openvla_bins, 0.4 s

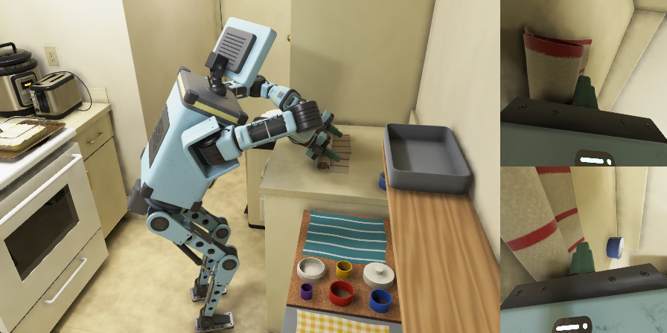R 364 -33 1688, 84 54 9, 50 -68 -54, 0. L 418 -150 1885, 83 55 9, 50 -68 -54, 0. Base. Camera 867, -4 -86 -50

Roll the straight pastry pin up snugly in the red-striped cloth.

98 99 119 128 129 127 0 98 99 120 128 129 127 0 128 128 128
